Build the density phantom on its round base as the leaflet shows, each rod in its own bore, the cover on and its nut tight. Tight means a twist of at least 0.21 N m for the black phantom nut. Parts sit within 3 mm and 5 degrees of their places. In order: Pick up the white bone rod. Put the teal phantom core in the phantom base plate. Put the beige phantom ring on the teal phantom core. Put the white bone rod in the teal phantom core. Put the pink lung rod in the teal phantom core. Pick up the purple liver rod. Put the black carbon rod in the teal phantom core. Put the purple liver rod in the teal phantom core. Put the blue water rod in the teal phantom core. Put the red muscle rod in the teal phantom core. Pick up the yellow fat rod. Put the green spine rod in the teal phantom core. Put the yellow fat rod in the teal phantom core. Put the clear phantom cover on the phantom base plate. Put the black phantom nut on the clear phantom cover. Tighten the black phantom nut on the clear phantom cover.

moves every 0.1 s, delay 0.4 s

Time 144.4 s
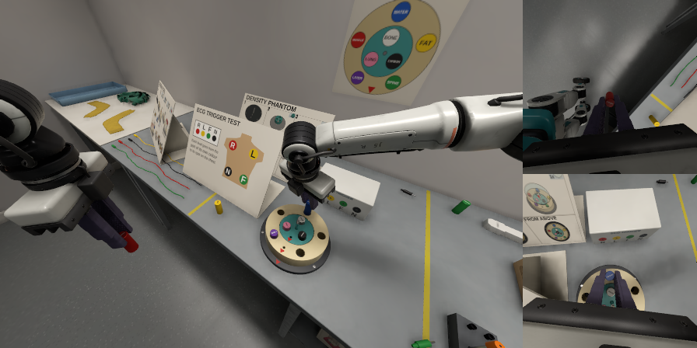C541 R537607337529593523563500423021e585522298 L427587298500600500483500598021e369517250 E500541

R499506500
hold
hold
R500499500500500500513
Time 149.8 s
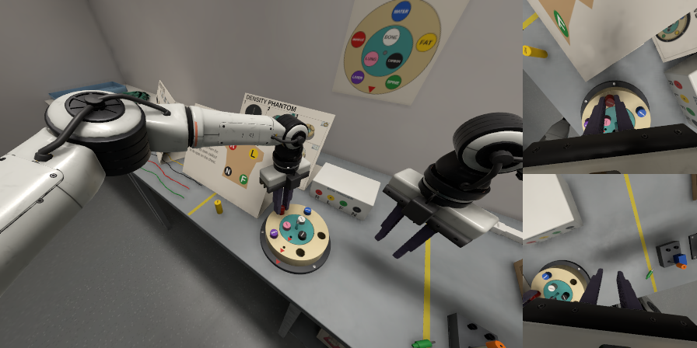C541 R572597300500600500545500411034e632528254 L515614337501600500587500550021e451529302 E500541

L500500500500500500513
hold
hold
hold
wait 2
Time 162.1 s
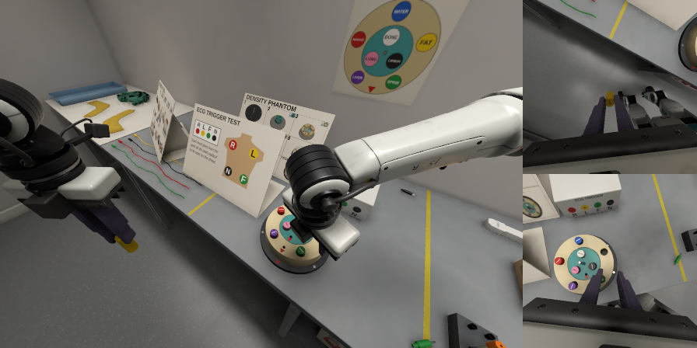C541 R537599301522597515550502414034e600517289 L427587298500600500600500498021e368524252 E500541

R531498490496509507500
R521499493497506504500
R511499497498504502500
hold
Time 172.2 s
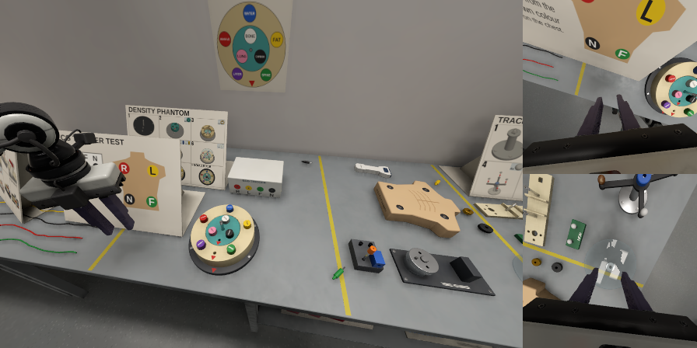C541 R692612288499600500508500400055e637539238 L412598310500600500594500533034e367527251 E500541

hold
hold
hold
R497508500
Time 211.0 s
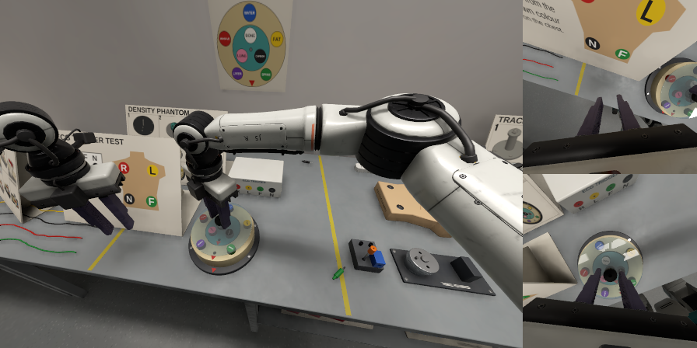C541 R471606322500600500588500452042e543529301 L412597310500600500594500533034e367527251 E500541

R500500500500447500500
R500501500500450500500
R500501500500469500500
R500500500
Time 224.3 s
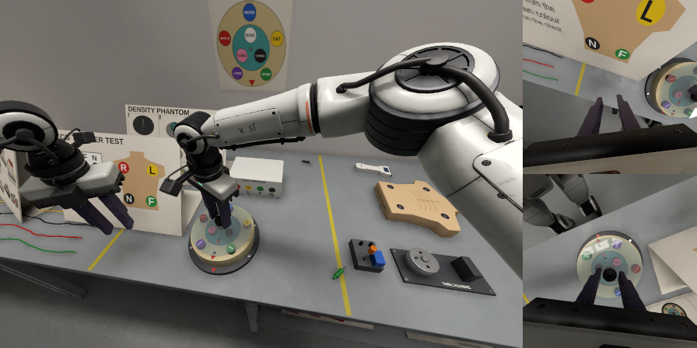C541 R471606322500600499410500544041e539518298 L412597310500600500594500533034e367527251 E500541

R500500500500446500500
R500501500500447500500
R499500500500447500500
R500500500500447500500
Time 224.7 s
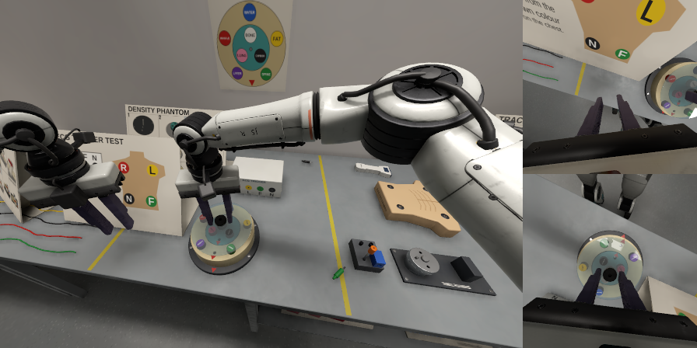C541 R471606322500600500406500466041e541522299 L412597310500600500594500533034e367527251 E500541

R500500500500447500500
R500500500500447500500e501503501
R500500500500447500500
R500500500500447500500
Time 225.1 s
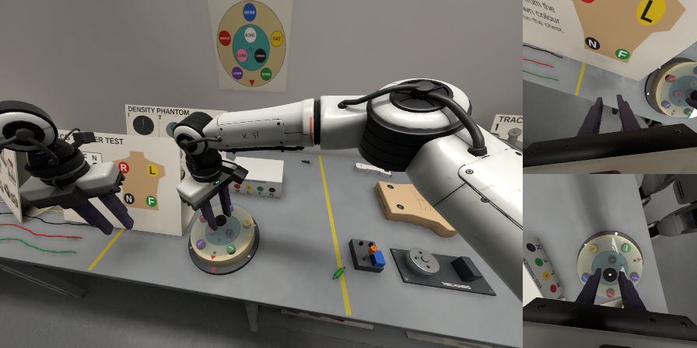C541 R471606321500600500459500409041e542525300 L412597310500600500594500533034e367527251 E500541

R500501500500447500500
R500501500500447500500
R500500500499447500500
R500500500500447500500
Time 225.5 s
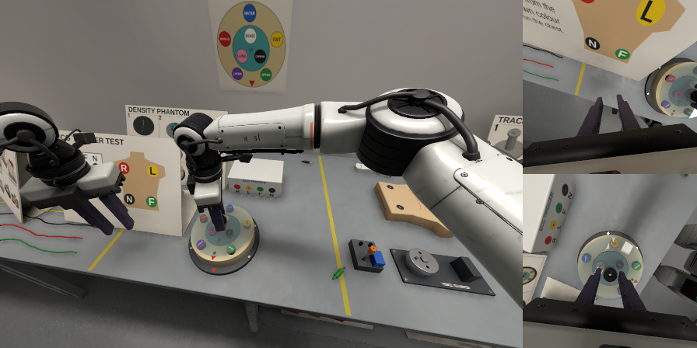C541 R471606322500600500537500407041e542527301 L412598310500600500594500533034e367527251 E500541

R500500500500446500500
R500500499500446500500
R500500500500447500500
R500500500500447500500
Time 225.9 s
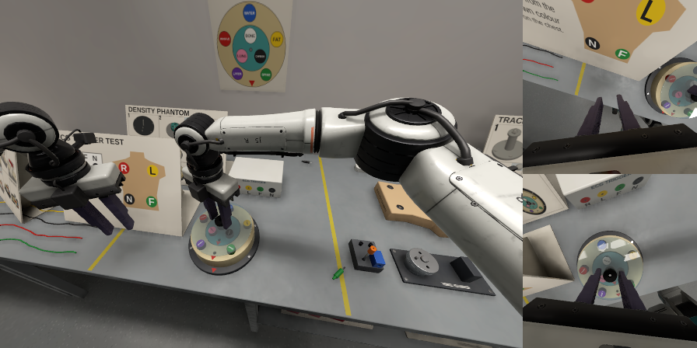C541 R471606322500600500592500462041e543530301 L412598310500600500594500533034e367527251 E500541

R500500500500447500500
R500501500500451500500
R500501500500469500500
hold
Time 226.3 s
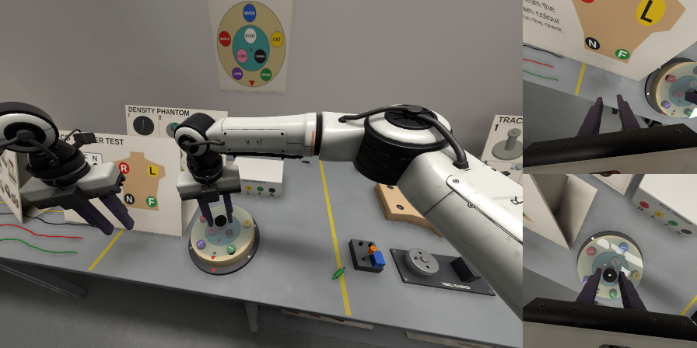C541 R471606321500600500592500540041e543532301 L412598310500600500594500533034e367527251 E500541

hold
R500499500500500500486
hold
hold
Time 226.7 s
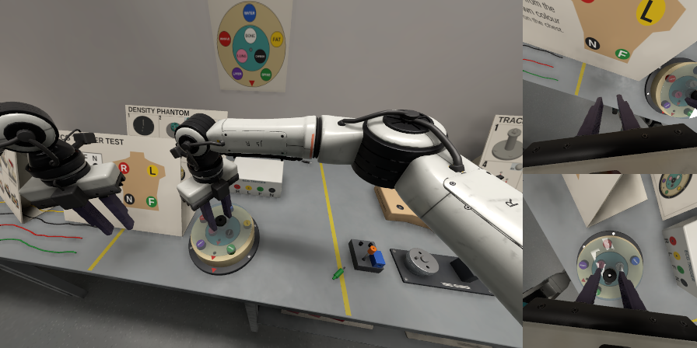C541 R471607321500600499563501578041e543533302 L412598310500600500594500533034e367527251 E500541

hold
hold
hold
R500500500500504500500
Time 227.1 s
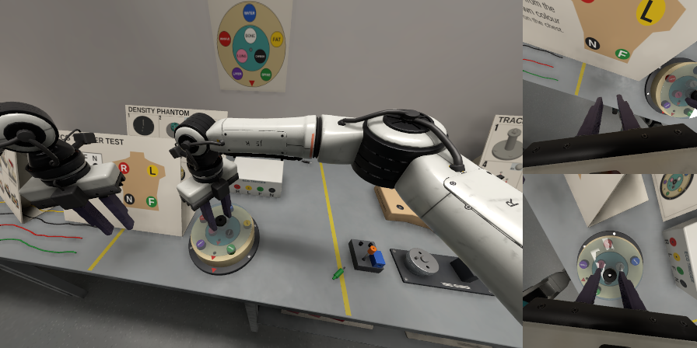C541 R471606321500600499563501578031e543533302 L412598310500600500594500533034e367527251 E500541

R500500500500522500500
R500500500500542500500e500493499
R500500500500551499500
R500500500500553499500
R500500500500553500500
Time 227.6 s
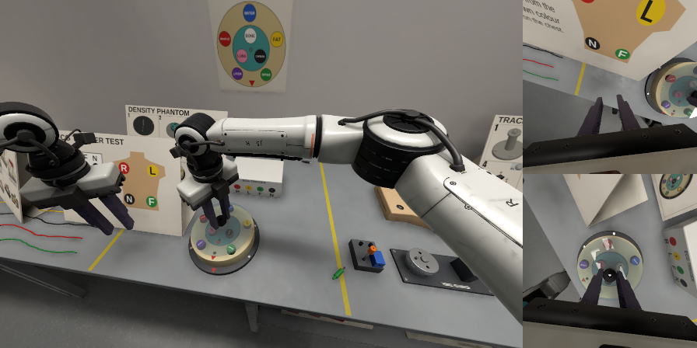C541 R471606321500600499568501574031e543533302 L412598310500600500594500533034e367527251 E500541

R500500500501553500500
R500500500500553500500
R499500500500553500500
R499500500500553500500
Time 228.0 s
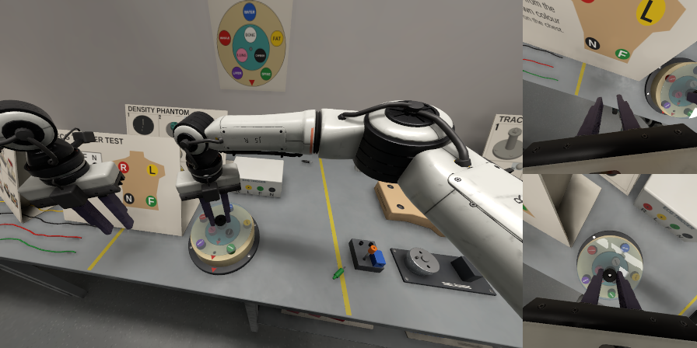C541 R471606321500600499600500507031e543530301 L412597310500600500594500533034e367527251 E500541

R499500500500553500500
R499500500500553500500
R499500500500553500500
R499500500500554500500
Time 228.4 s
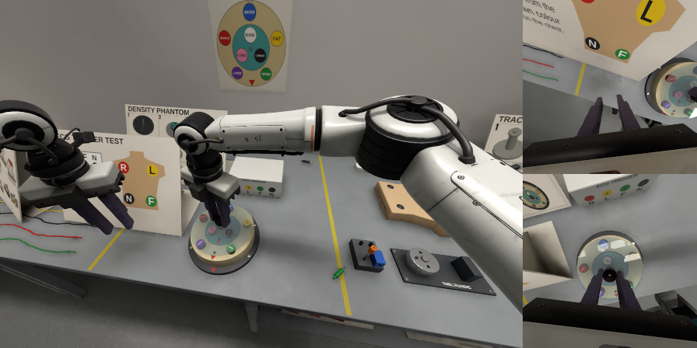C541 R471606321500600500575500433031e542528301 L412597310500600500594500533034e367527251 E500541

R499500501500554500500
R499500501500553500500
R499500501500553500500e498489497
R499500501500553500500
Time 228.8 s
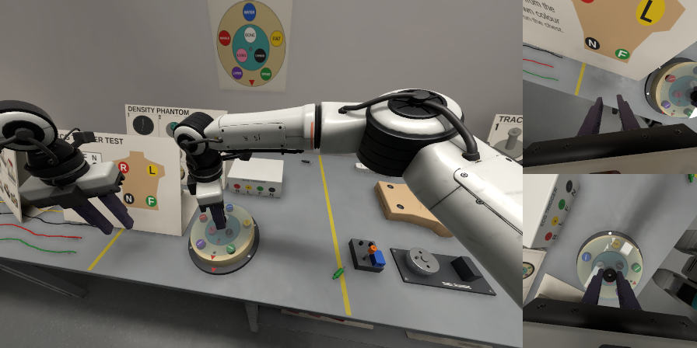C541 R471606321500600500504500400031e542526300 L412597310500600500594500533034e367527251 E500541

R499500501501553500500
R499500501501553500500
R499500501500553500500
R499500501500553500500
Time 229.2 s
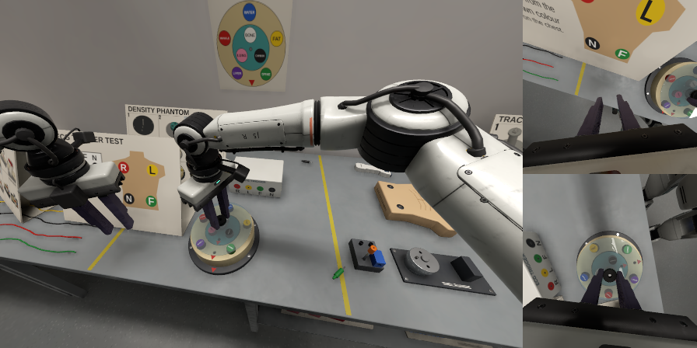C541 R471606321500600499431500428031e541523300 L412597310500600500594500533034e367527251 E500541

R500499501501553500500
R500499501501553500500
R500499501500554500500
R500499501500554500500
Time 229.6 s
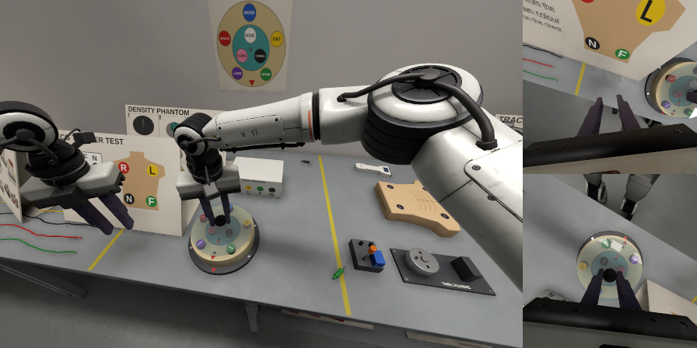C541 R471606321500600499400500499031e540520299 L412597310500600500594500533034e367527251 E500541

R500499501500553499500
R500499501500553499500
R500499501500549500500
R500499501500531500500
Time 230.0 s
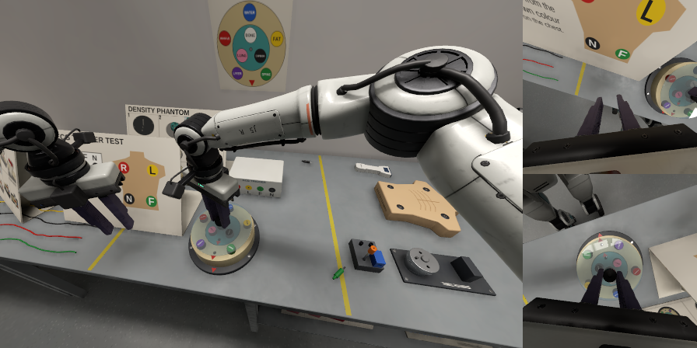C541 R471606321500600500430500571031e539516297 L412597310500600500594500533034e367527251 E500541

hold
R500499501500502500500
hold
hold
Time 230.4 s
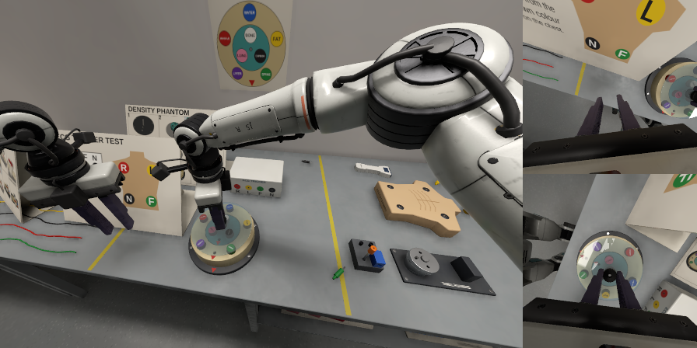C541 R471606321500600500495500600031e537513295 L412597310500600500594500533034e367527251 E500541

R500499501500500500511
hold
hold
hold
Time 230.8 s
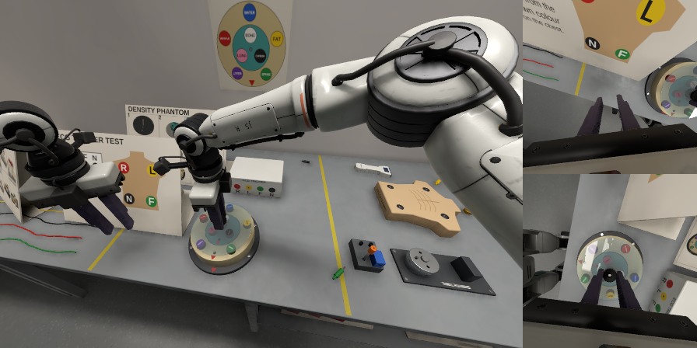C541 R471606321500600500500500600031e537513295 L412597310500600500594500533034e367527251 E500541

hold
hold
R500500499500496500500
R500500499500477500500
R500501500500457500500
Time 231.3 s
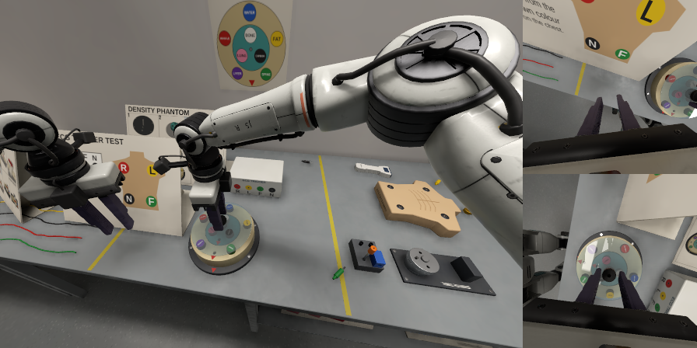C541 R471606322500600500500500600042e537513295 L412597310500600500594500533034e367527251 E500541

R500501500500448500500
R500500500500447500500
R500500499500447500500
R500500500500447500500
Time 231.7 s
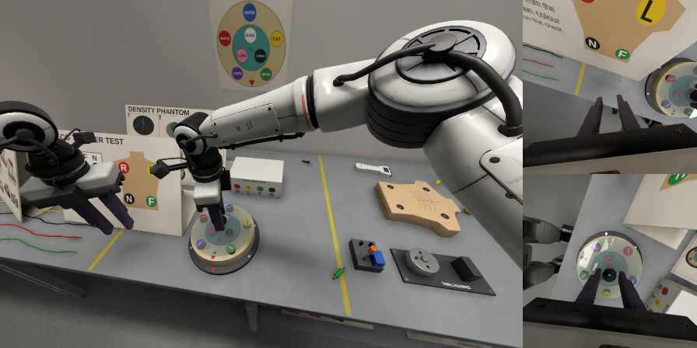C541 R471606322500600500467500595042e538515296 L412597310500600500594500533034e367527251 E500541

R500501500500447500500
R500500501500447500500
R500500500500447500500
R500500500500447500500
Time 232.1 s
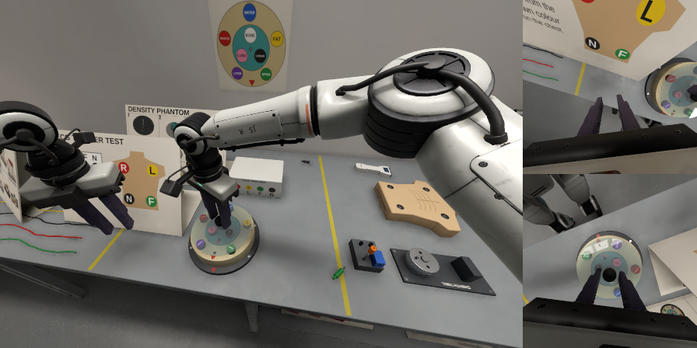C541 R471606321500600499409500542042e539519298 L412597310500600500594500533034e367527251 E500541

R500501500500447501500
R500500500500447501500
R500500499500447500500e501503501
R500500500500447500500
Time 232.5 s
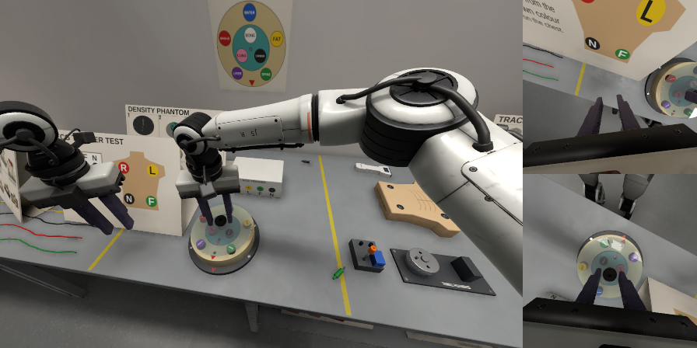C541 R471606321500600499406500465042e540523299 L412597310500600500594500533034e367527251 E500541

R500500500500446500500
R500500501500446500500
R500501500500447500500
R500500500500447500500
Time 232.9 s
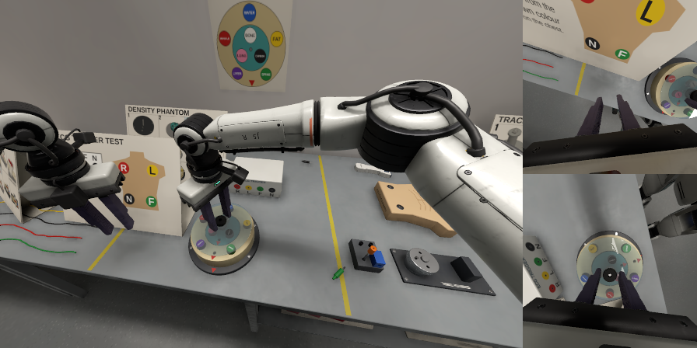C541 R471607321500600500460500408042e541525300 L412597310500600500594500533034e367527251 E500541

R500500500500447500500
R500500500500447500500
R500501500500447500500
R500500500500447500500
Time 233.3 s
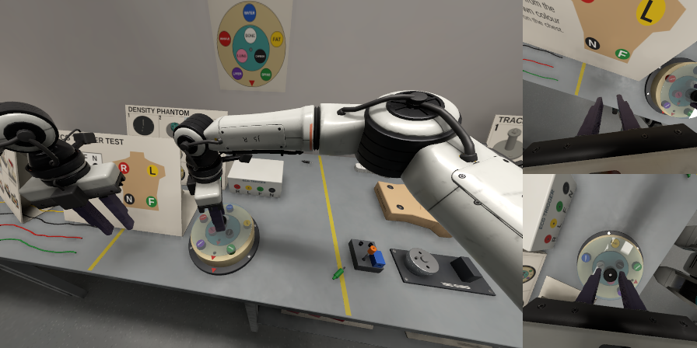C541 R471607322500600500539500408042e542528301 L412597310500600500594500533034e367527251 E500541

R500500500500447500500
R500500500500447500500
R500500500500447500500
R500500500500447500500
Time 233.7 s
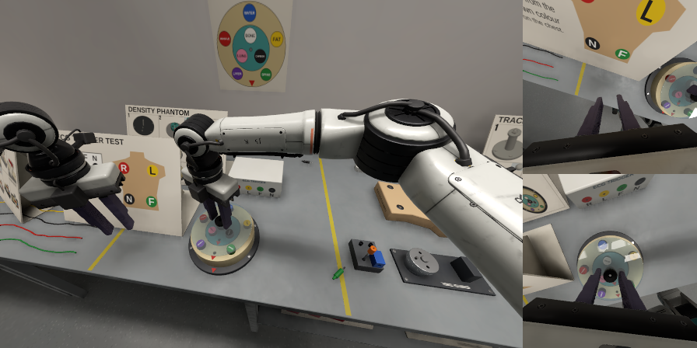C541 R471607322500600500593500464042e543530301 L412597310500600500594500533034e367527251 E500541

R500501500500446500500
R500501500500450500500
R500500500500469500500
hold
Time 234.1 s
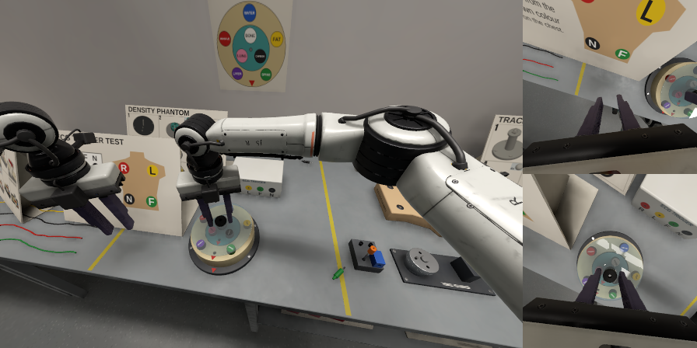C541 R471607322500600500591500541042e543532302 L412597310500600500594500533034e367527251 E500541

hold
R500500500500500499477
hold
R500500500500500500500
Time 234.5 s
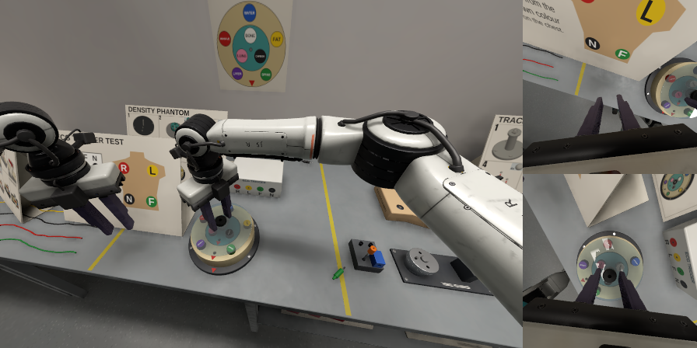C541 R471607322500600500561501579042e543533302 L412597310500600500594500533034e367527251 E500541

hold
hold
hold
hold
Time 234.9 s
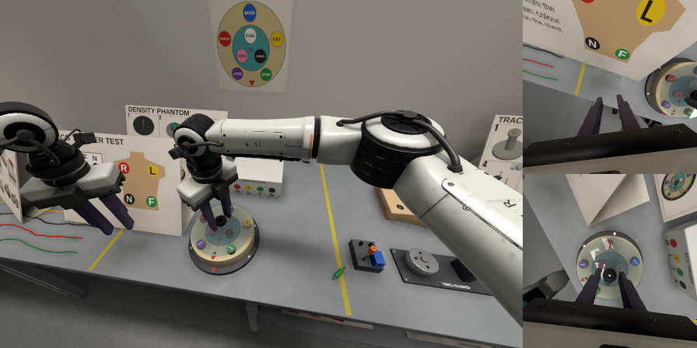C541 R471607322500600500561500579031e543533301 L412597310500600500594500533034e367527251 E500541

hold
R500500500500522500500
R500500500500543500500e500493499
R500500500500551500500
R500500500500552500500
R500500500500552500500
R500500500500551500500
